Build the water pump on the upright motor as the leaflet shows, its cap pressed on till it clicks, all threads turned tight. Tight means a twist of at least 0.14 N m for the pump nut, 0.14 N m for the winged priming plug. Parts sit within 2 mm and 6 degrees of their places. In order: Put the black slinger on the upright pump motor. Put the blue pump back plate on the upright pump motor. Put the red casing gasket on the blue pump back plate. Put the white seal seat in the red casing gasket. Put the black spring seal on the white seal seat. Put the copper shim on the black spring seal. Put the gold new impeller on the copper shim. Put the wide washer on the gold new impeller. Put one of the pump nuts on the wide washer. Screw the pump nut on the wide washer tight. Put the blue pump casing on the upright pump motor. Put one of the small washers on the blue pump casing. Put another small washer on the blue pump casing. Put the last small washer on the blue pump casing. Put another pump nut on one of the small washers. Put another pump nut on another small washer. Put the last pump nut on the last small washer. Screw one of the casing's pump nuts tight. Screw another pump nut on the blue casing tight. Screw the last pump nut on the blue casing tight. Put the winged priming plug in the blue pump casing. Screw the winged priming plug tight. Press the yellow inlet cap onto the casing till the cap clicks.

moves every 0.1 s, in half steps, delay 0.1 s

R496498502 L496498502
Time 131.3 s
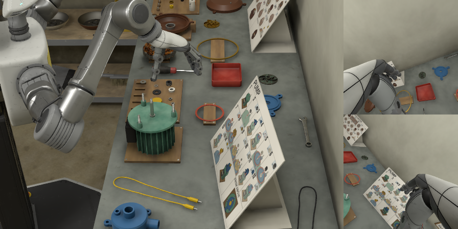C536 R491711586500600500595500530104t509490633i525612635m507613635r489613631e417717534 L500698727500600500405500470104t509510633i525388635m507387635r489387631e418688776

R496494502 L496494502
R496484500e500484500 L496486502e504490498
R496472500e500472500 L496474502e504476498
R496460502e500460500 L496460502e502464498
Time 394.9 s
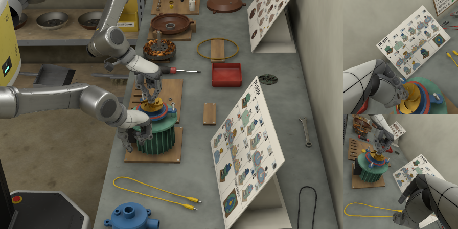C536 R462757564500600500575500566013t515530634i516571635m507547581r489543572e371676507 L469764634504600500401504510000t518453632i519443633m507452571r489456563e442689723

L496502502t504469482m500500497
Lt504469482m500499497r500499498
Lt504469482
L498504504t504469482i506530482r500498499
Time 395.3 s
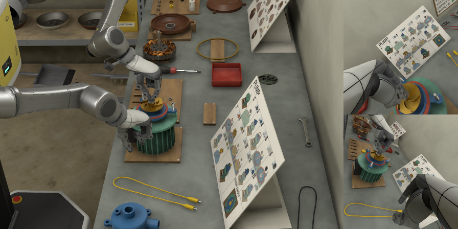C536 R461757564500600500575500566013t515530634i516571635m507547581r489543572e371676507 L469764634504600500401504510000t518453632i518442633m507451568r489453560e442689723

Lt504469482
Lt504469482
Lt504469482
L498510504t504469482i506530482
L498516504t504469482
L498522504t504469483
L498526504500502502500t504469483
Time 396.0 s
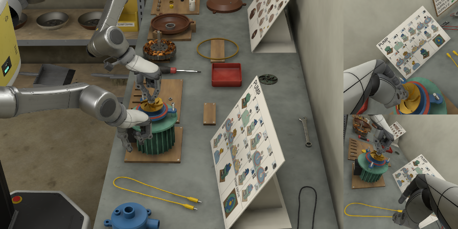C536 R461757565500600500575500566013t515530634i516571635m507547581r489543572e371676507 L469764634504600500401504510000t518452632i518442634m507451568r489453560e442690723

L498528504502516502500t503469483
L500528504502530504500t503469483
L500528504502536504500t503469483
L500528504500538502500t504469482e496510530
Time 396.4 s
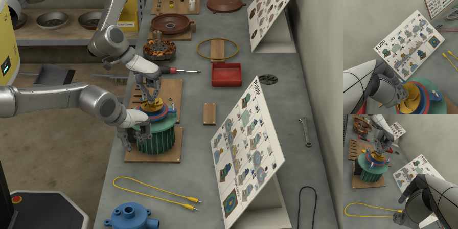C536 R461757565500600500575500566013t515530634i516572635m507547581r489543572e371676507 L469764634504600499404504527000t518453632i518442634m507451567r489453560e442690727

L500528504500540502500t504469482
L500528504500538502500t504469482
L500528504502524502500t504469482
L500526502t503470483i506530482
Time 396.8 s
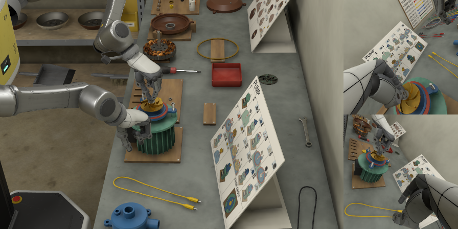C536 R461757565500600500575500566013t515530634i516571635m507547581r489543572e372675507 L469764634505600498412505548000t518453632i518442634m507451567r489453560e441689733

L500516502t502479490i505521489m500500502r500501502
L498508502500502504500t499499499i501504498m500501507r500503507
L498504502t498513502i499491502m500503509r500501508
L498502502t497516502i498488502m499501509r500501506
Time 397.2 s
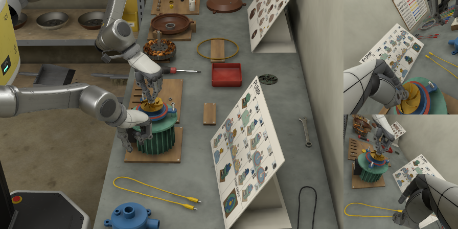C536 R462757564500600500575500566013t515530634i516571635m507547581r489543572e371675507 L469764634503600498413503549000t518455632i518442633m507453574r489456566e440688733

Lt497517503i498486503r500501505
Li498490501m500500502
Lt500501500i500498500m500500502
Li500502500
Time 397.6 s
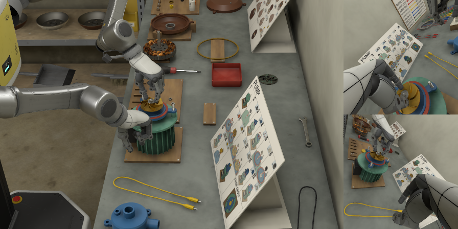C536 R462757564500600500575500566013t515530634i516571635m507547581r489543572e371675507 L469764634503600499413503550014t515471635i516428636m507453579r489457571e440688733

hold
Lt500498500i500502500
L500498502t500499500
hold
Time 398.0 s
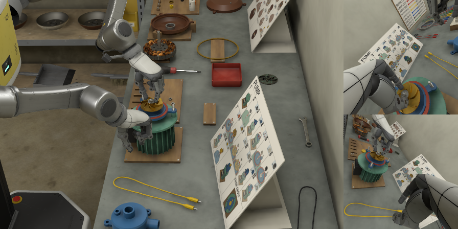C536 R462757564500600500575500566013t515530634i516571635m507547581r489543572e371675507 L469764634503600499413503550010t515468634i516431636m507453580r489457571e440688733

hold
hold
L500500504500490500500i500502500
L500500504500478500500t501495499i501507498m500500499r500500499
L498500502500474498500t500499500i500502500m500499500r500500501
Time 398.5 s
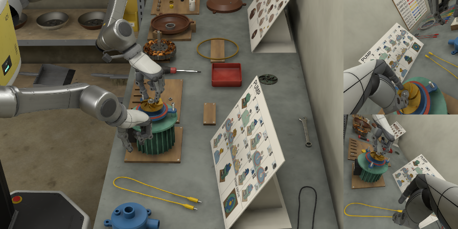C536 R461757565500600500575500566013t515530634i516571635m507547581r489543572e371675507 L470764634503600499410503543007t516467634i517433635m507453580r489457571e441689732

L496500500500476498500t500499500r500500501
L498500502500484500500m500500501
L498498502
Lr500500499
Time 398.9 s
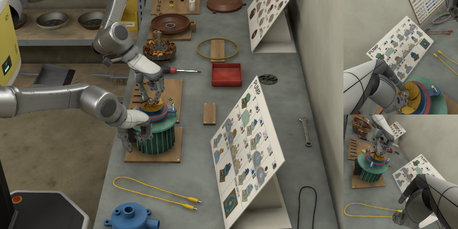C536 R461757564500600500575500566013t515530634i516572635m507547581r489543572e371675507 L470765634503600499405503532007t516466634i517433636m507453580r489457572e441689729

hold
Lt500499500i500503500
Lt501496501i501506500
Li501506500
L498500502t501495500i501507500
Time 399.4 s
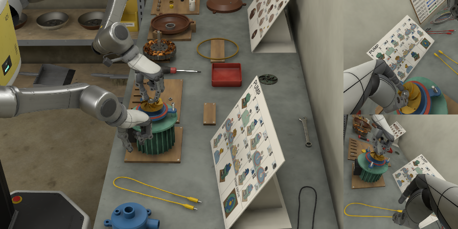C536 R462757564500600500575500566013t515530634i516571635m507547581r489543572e371675507 L470765634503600499405503532003t516464635i517436636m507453581r489457571e441689729

Lt500498499i500503499
Lt502483494i503517493m500500498r500500499
L496502502t504469487i506531484m500500496r500500497
Lt505460480i508539477r500500497
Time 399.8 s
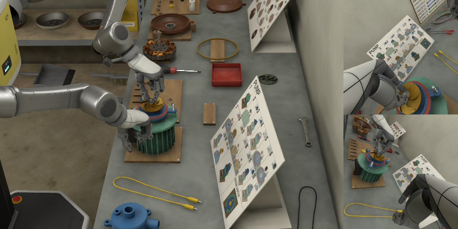C536 R462757564500600500575500566013t515530634i516571635m507547581r489543572e371675507 L470765634503600499405503532000t517462634i518439636m507453580r489457570e441689729

Lt504464482i507536480m500500497r500500497
L498506502500500500500t503470483m500500497r500500497
Lt504469483i507532481m500500497r500500497
L496508502t504469482i507532480m500500497r500500497
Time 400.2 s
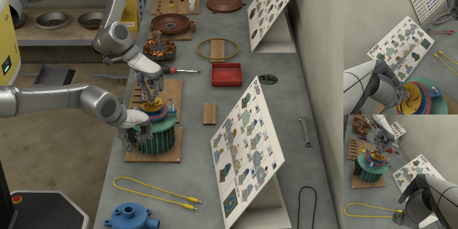C536 R461757564500600500575500566013t515530634i516572635m507547581r489543572e371675507 L470764634504600499405504532000t518455633i518445634m507453575r489457566e441689729

L496510502t504469482m500500497r500499497e502504496
L496516502t504468482m500500497r500499497e502506494
L496520502t504468482m500500497r500499497
L496526502500502502500t504468482m500500497r500499498
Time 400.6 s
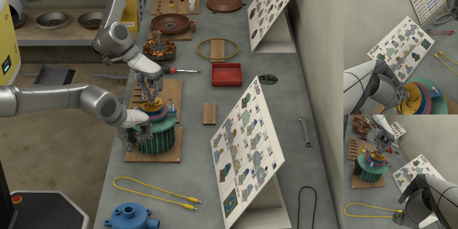C536 R461757565500600500575500566013t515530634i516571635m507547581r489543572e371675507 L470764634505600499405505532000t518455632i518445634m507453571r489455562e441689729

L496526502500514502500t504468482m500499497
L496526504502530502500t504468482r500498499
L498526504502538502500t504469482
L498526502502538502500t504469482
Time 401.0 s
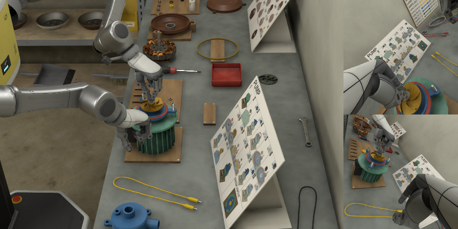C536 R461757565500600500575500566013t515530634i516571635m507547581r489543572e371675507 L470764634505600498413505548000t518455632i518445634m507452568r489453560e441689733

L498526502500538502500t504468482e494504522
L498526502500538504500t504468483e496504516
L496526502500524504500t504468483e498508510
L496524502500510502500t503469484i507532480e502516500
